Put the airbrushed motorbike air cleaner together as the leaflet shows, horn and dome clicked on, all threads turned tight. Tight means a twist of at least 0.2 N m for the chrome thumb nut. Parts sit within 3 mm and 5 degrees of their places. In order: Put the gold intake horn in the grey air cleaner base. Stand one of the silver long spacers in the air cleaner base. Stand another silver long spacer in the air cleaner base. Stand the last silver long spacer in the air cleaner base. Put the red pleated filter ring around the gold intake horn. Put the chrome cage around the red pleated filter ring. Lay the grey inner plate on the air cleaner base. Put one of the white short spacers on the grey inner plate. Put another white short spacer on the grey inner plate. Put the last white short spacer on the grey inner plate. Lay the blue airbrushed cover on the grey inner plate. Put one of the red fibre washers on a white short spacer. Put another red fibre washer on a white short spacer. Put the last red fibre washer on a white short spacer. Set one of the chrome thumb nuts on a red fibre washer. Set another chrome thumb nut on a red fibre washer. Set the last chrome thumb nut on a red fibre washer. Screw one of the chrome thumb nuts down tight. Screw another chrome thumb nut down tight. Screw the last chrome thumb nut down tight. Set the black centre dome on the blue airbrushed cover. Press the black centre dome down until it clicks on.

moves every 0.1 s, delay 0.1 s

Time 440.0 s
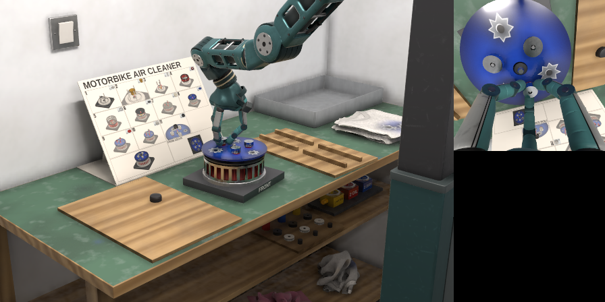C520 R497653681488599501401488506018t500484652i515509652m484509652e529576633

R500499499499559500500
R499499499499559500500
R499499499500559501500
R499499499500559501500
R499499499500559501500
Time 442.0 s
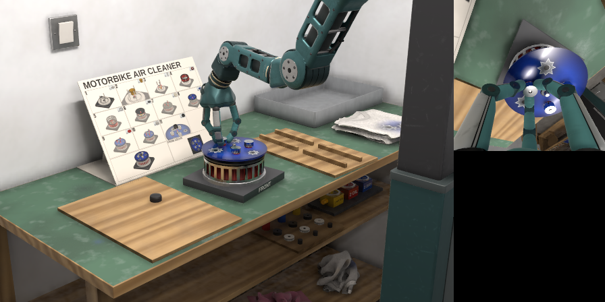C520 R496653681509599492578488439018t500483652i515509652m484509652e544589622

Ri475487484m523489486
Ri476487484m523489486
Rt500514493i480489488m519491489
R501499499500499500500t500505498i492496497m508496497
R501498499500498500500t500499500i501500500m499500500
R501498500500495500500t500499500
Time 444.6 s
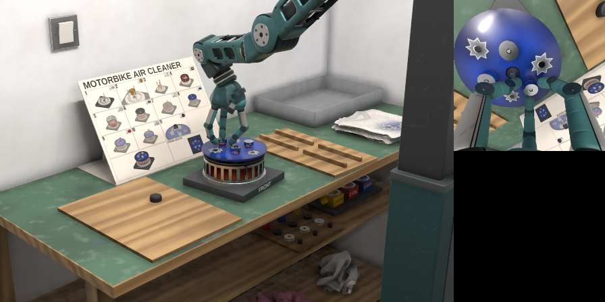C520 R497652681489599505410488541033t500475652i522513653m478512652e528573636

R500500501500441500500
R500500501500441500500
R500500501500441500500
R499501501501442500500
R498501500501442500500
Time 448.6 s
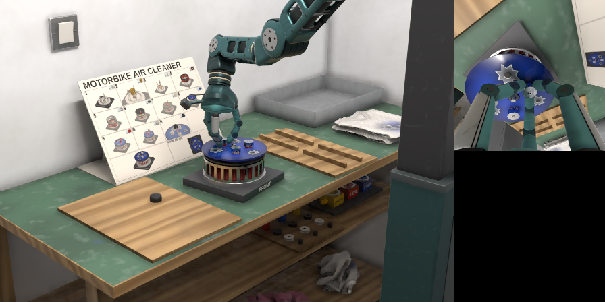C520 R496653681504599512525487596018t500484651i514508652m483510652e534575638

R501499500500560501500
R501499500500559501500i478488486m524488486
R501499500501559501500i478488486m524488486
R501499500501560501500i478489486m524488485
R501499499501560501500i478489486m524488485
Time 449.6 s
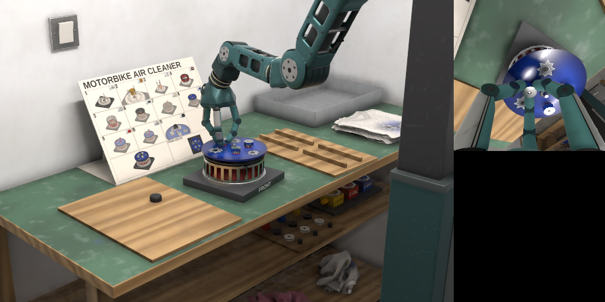C520 R496653682510599492578488439018t500484651i514508652m483510652e544589622

R500498498500500500500i478489486m524488485
Ri478489486m525488485
Ri478489486m525488485
Rt500511495i483492490m519491490
R500498498500499500500t500504498i494497497m507497497
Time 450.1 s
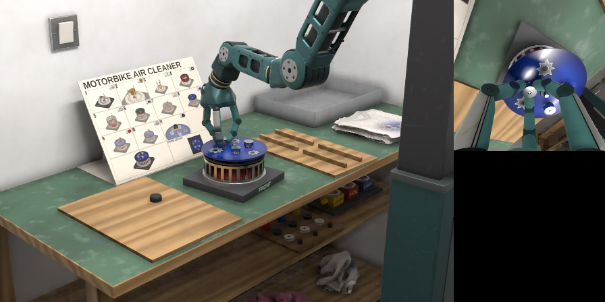C520 R496653682510599492578488438018t500483651i514508652m483510652e544589622

R500498498500497500500t500499500i501500500m499500500
R500498498500494500500t500499500
R499498498500488500500t500499500i501501500m499501500
R498498498500471500500t500499499i502501499m498501499
R498499498500453501500t500497499i503502499m497502499
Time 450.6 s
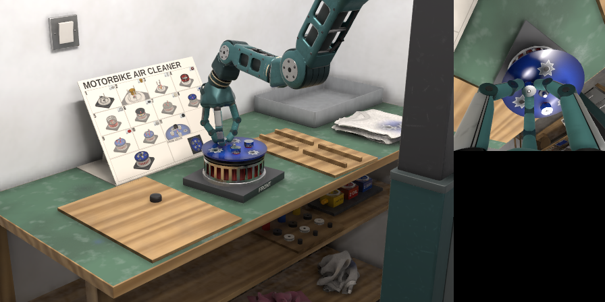C520 R496652681511599494585487449023t500480652i516509653m481511653e544589622

R498499498500443501500i503502499m498501500
R499499499499442501500t500499500
R499500499499441500500
R500500500500441500500
R501500499500441501500t500499501i502501501
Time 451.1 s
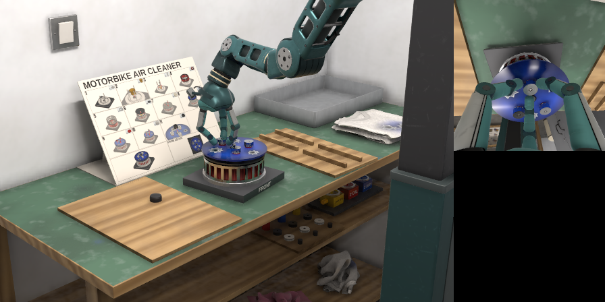C520 R496652681512599505589487544029t500478651i519511652m479512652e541584629

R501499499499442501500
R502499499499442500500
R501499500500441500500t500499500m499500500
R501500500500441500500t500499500
R501500500500442500500
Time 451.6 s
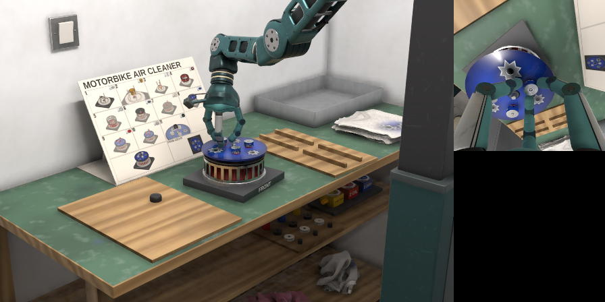C520 R497652681501599512508488599031t500477652i521512652m479512652e534575638

R501500500500442500500t500499500
R501499500500441500500
R501499501500441499500
R501500501500441499500
R501500501500442500500
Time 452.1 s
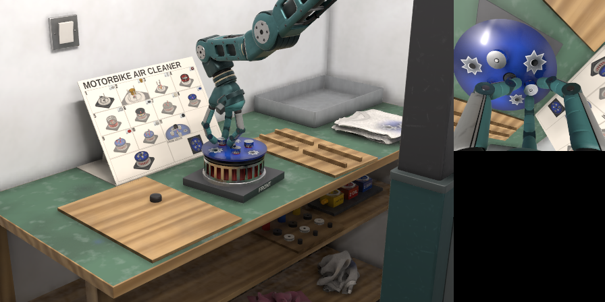C520 R497652681490599507419488557032t500476652i521512652m479512652e528571639

R500500501500441500500
R500500501500441500500
R500500502500441500500
R500500501500442500500
R499500501501441500500
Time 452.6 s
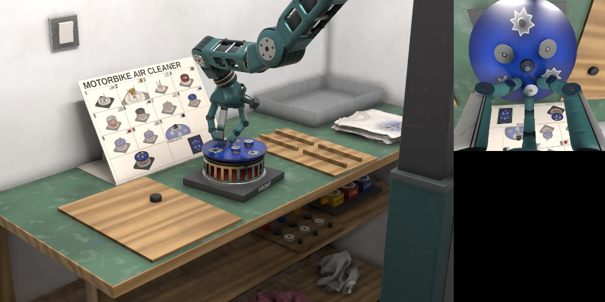C520 R497652682488599494410487459032t500476652i521512652m479512652e530579631

R499501501501442500500
R499501500500442500500
R499500500500441500500
R499500500500441500500
R499501499500442500500
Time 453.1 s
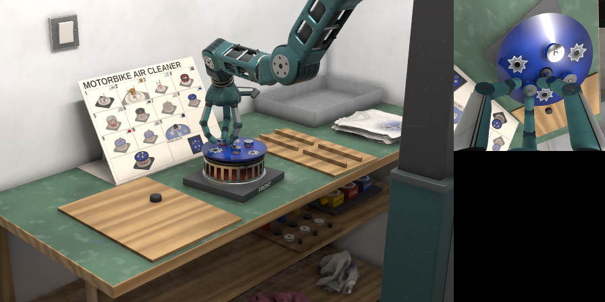C520 R497652682499599487489487401032t500476652i521512652m479512652e538587623

R500502498500445500500
R500501499501465501500
R500500500501485501500
hold
hold
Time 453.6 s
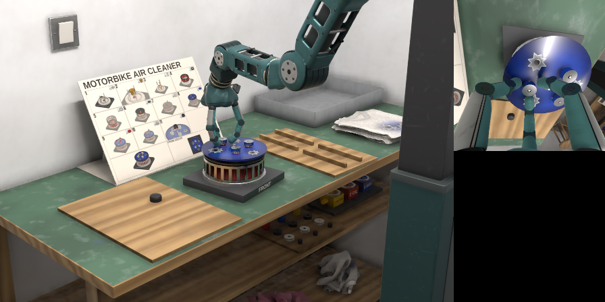C520 R496652681506599490549488414032t500476652i521512652m479512652e543589620

R501501500500502500500t500502501i498499500m502499500
R501500500500503500500t500504500i496497500m504498500
R501500500500505500500t500504500
R500501501500511500500t500505500i495497500m504498500
R500500501499529500500t500504500i495497500m504498500
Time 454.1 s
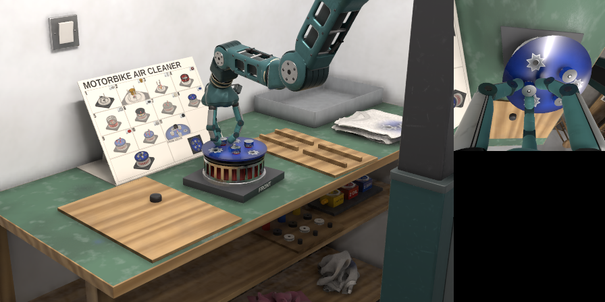C520 R497653681505599490545488411025t500479652i518510653m482511652e543589620

R501500501499547499500t500502500m501500500
R502501501500556499500t500503498i495497497m505497497
R502501500500558500500t500510495i487492492m514492492
R501500500501559500500t500515492i480488486m522487486
R501499500500559499500t500516492i479488486m524486485
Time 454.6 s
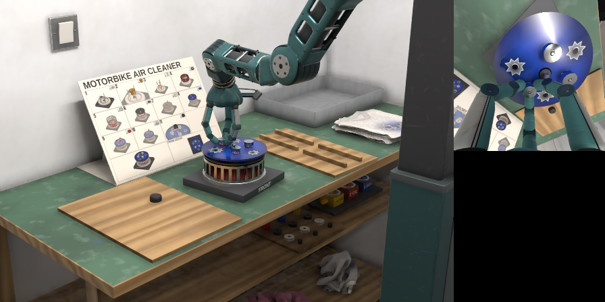C520 R497653681495599488463487408019t500483651i514508652m482510652e538587623

R501499500500559499500
R501499500500559500500t500514493
R500498500500559500500
R500498500500559500500
R500499500500559500500
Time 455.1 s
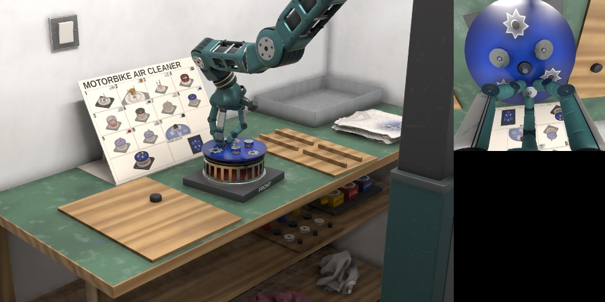C520 R497653681488599498402488485018t500484651i514508651m483510652e530578631

R501498500500559500500
R501498500500559500500
R501499500499560501500
R501498500499560501500
R501498500500559501500i479489487
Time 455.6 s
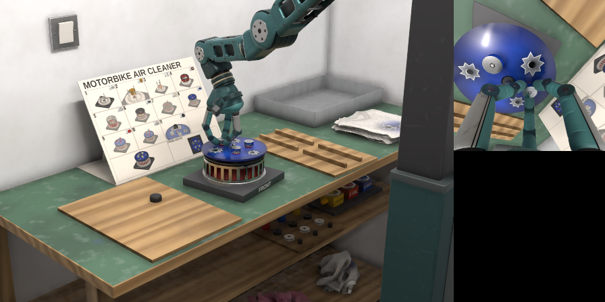C520 R496653680493599510437488577018t500484651i514508651m483510652e528570639

R500499500500560501500i479489487
R500499500500560501500i478489487
R501499500500559501500i478490487
R501499500500559501500i478490487
R501499500500560501500i478490487
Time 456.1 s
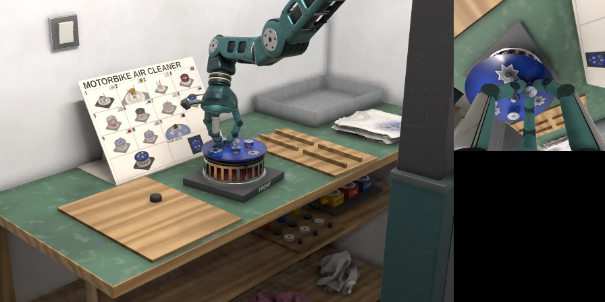C520 R496653681505599512534487593018t500484651i514508652m483510652e534575638

R501499500500560501500i478490487
R501499500501560501500i478490487
R501499500501559501500i478490487
R501499500501559501500i478490487
R501499500501560501500i478490487
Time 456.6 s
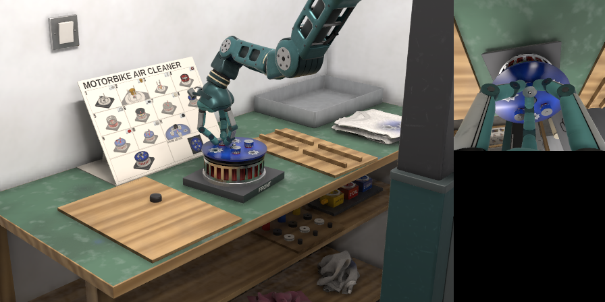C520 R496653682513599502597487518018t500484651i514508652m483510652e541584630

R502499499501560501500i478490486
R502499499501555501500i478490487
R502499499501536501500i478490487
R501499498i478491487
R500499498501503500500i478491487
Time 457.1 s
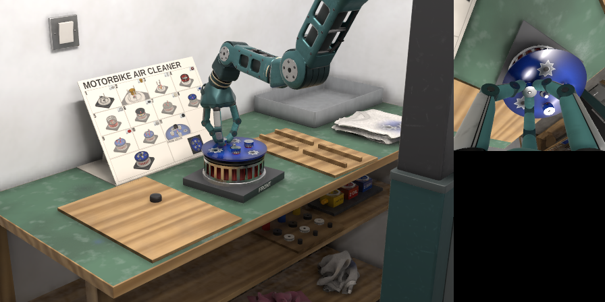C520 R496653682509599492578488439018t500484651i514508652m483510652e544589622

Ri478491487
R500498498500500500500i478491487
Ri478491486
Ri478491487
Ri478491487
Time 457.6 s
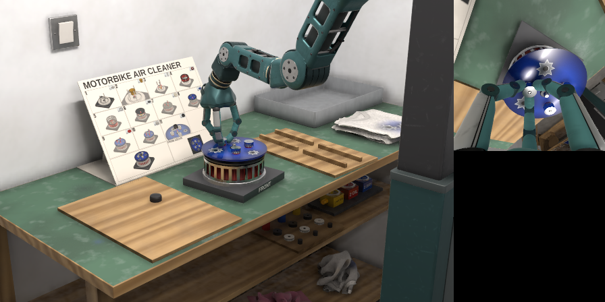C520 R496653682510599493578488438018t500484651i514508652m483510652e544589622

Ri478491486
Rt500512494i481492489m520489488
R500499498500499500500t500505498i492497496m509495496
R500498498500498500500t500499500i501500500m499500500
R500498498500495500500t500499500
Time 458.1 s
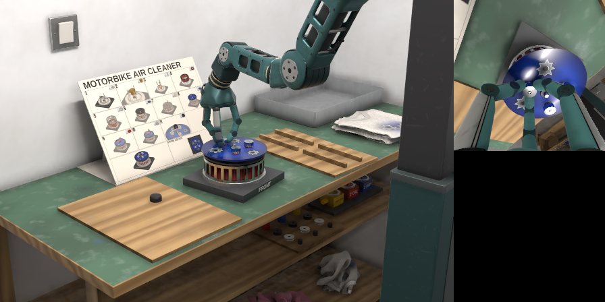C520 R496653682510599493578488439019t500483651i514508652m483510652e544589622

R499498498500490500500t500499500i501501500m499501500
R499498498499474500500t500499500i501501500m498501500
R498499498499454500500t500498499i503502499m497502499
R498499498500441501500t500498499m498501500
R498499499500438501500
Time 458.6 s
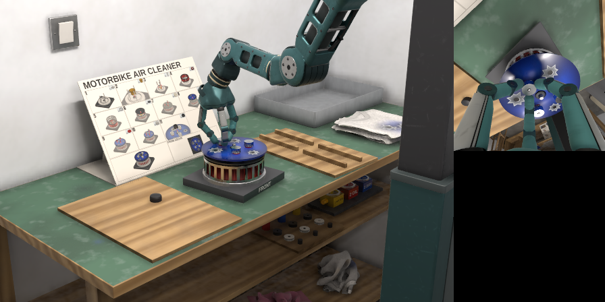C520 R496652681513599497597486481026t500479651i518510652m480512652e543588624

R499499499500438501500t500500499
R500500499499438501500t500501500
R501500499499438500500i501500501
R501499499499439500500t500500501
R501499499500439500500
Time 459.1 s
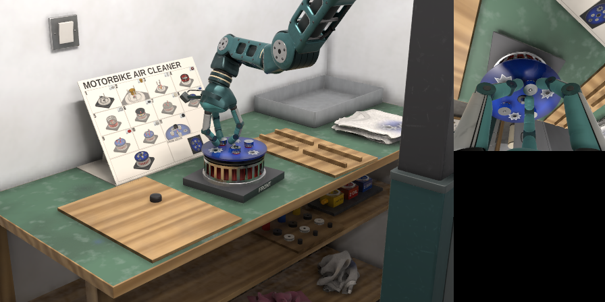C520 R496652681508599510562487578028t500479651i520511652m479512652e539581633

R502500500500439500500t500498501i501500500
R502500500499438500500i501501500
R502499500499438500500t500498501m499500500
R501499500500438500500t500498500
R501500500500439500500
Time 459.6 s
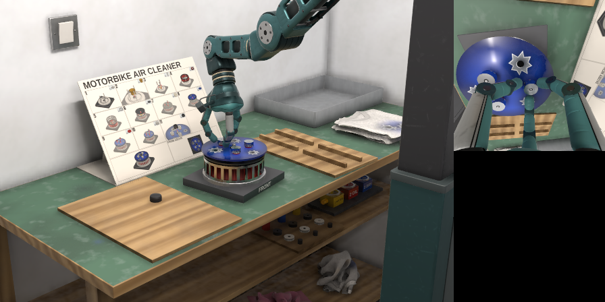C520 R497652681495599511460488591031t500477652i521512652m479512652e531571640

R501500501500439500500t500499500
R501500501500438499500
R501500502500438499500
R500500502500438500500
R500500502500438500500
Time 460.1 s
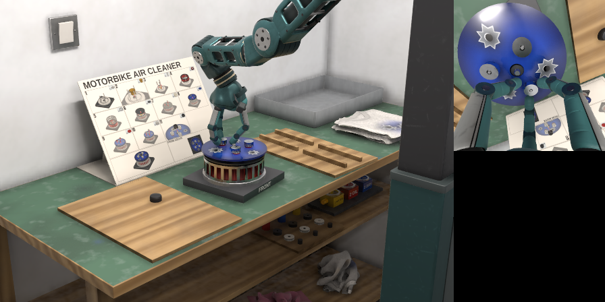C520 R497652681488599501401488507032t500476652i521512652m479512652e528574635

R499500501500439500500
R499500501500439500500
R499500501501438500500
R499501499501438500500
R499502498500440500500
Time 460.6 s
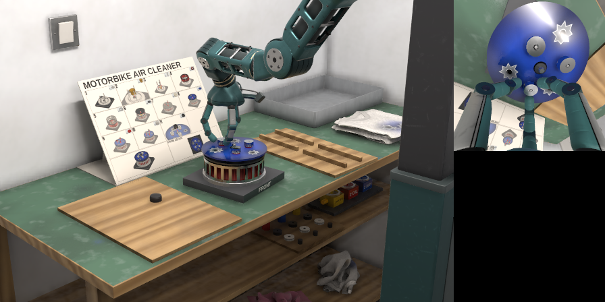C520 R497652682494599489449488415032t500476652i521512652m479512652e535584625

R499502499500459500500
R500501500501482500500
R500501500500496500500
hold
hold
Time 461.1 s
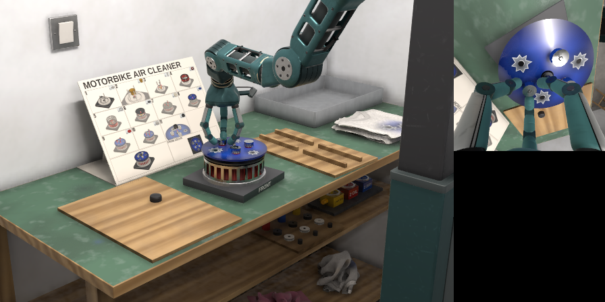C520 R497652682500599488494488401032t500476652i521512652m479512652e539588621

Rt500498501
Rt500503500i496498500m504498500
R500501499500501500500t500504500
R500501499500503500500t500505500i496498500m504498500
R500500500500506500500t500504500i496498500m504498500
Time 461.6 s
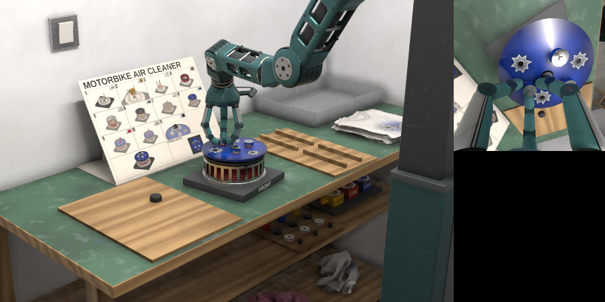C520 R497653681499599488493488401025t500479652i518510652m481511652e539588621

R500500500500516500500t500504500i496498500m504497500
R501500500500536500500t500499500i496497500m500500499
R502500501500553500500t500506497i491495495m509495495
R502501501500560500500t500515492i481489488m520488488
R501500501500561500500t500523487i474485480m530483479
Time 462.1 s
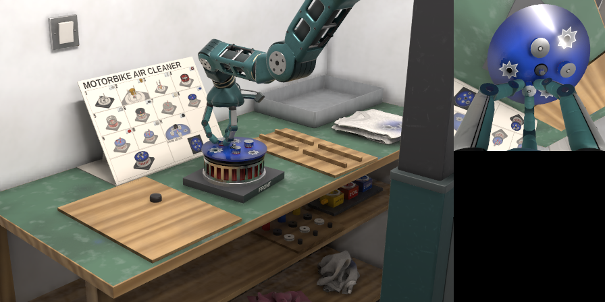C520 R497653681493599490441488420020t500482652i515508652m482510652e536585624

R502499500500561500500t500522488i474485481m529483480
R502499500500561500500
R502499500499561500500t500521489
R502499499499561500500
R502499499499562500500
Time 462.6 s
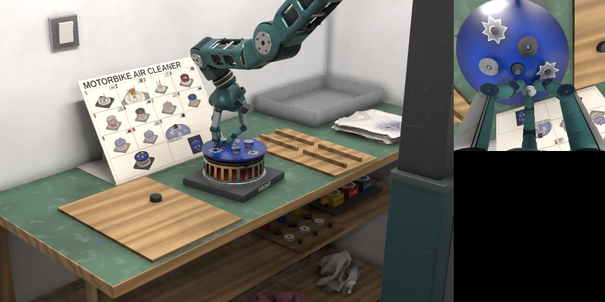C520 R496653681487599502402487513018t500483651i514508651m484509652e529576633

R502499498499561500500
R501499498499562500500
R501499498499561500500
R501499498500561501500
R500499498500561501500
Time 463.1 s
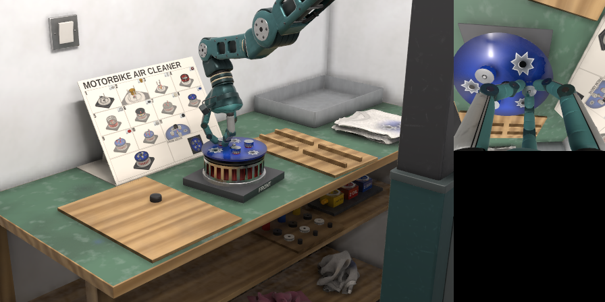C520 R496653681495599511455488589018t500483651i514508651m484509652e529570641

R500499498500562501500
R500499498500562501500
R499499499500562501500
R499499499500561501500m527483481
R499499499501561501500
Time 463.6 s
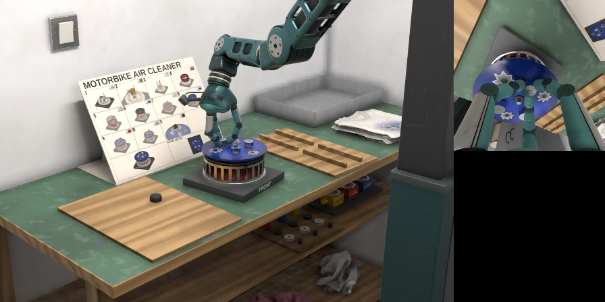C520 R496653681510599509565487575018t500483651i514508652m484509652e537578636

R499499500501562501500
R499499500501562501500
R500499500502562501500
R501499500502562500500m527483481
R501499500501553500500m526483481
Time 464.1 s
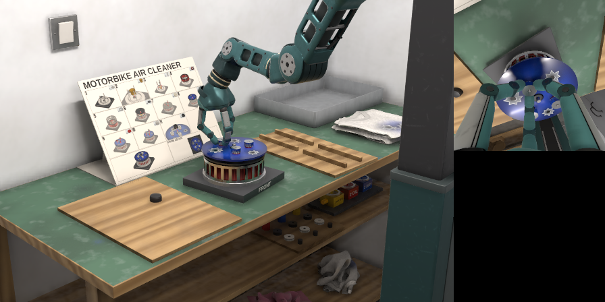C520 R496653681512599496597487479018t500483651i515509652m485509651e543587626

R501499501501531501500i473484481m525484482
Rm524484483
R501499500501503500500m524484482
Rm525484483
Rm524484483
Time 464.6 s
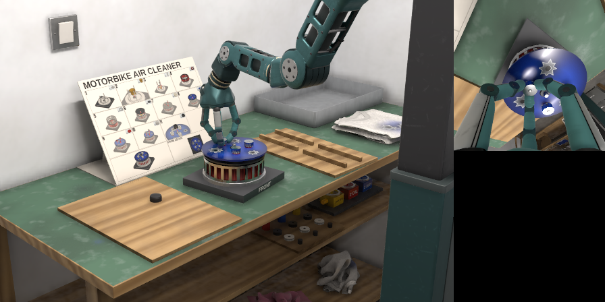C520 R496653681510599492583488445018t500483651i516509652m486508651e544589622

R501499500501500500500t500513494i482489490m516490491
R501499500501499500500t500502499i497498499m503498499
R501499500501498500500t500499500i501500500m499500500
R501499500501495501500t500499500i501501500m499501500
R501499500501485501500t500499499i501501499m499501499
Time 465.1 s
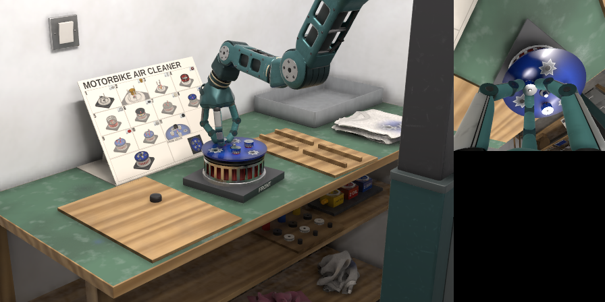C520 R496653681510599493584488447021t500481652i517510653m484509652e544589622

R502499500501467502500t500498499i501501499m498501499
R501499500501452503500t500498499i502501499m497502499
R501500500500445505500t500498500i502501500m498501500
R500500500499444505500
R500500501499444505500
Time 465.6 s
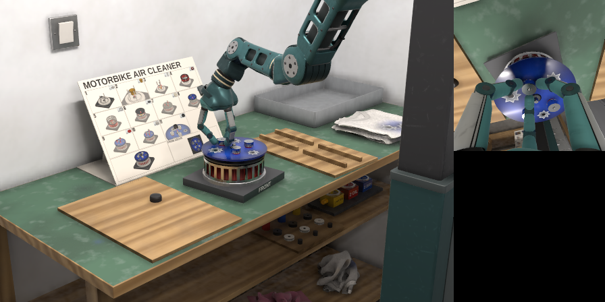C520 R497653681507600501599493513027t500477651i519511652m481511651e545588626

R499501502498445504500i501501500m499501500
R500502501497448503500t500499501i502501501m498501501
R500501501497453502500
R500501500498470502500t500499501m498501501
hold
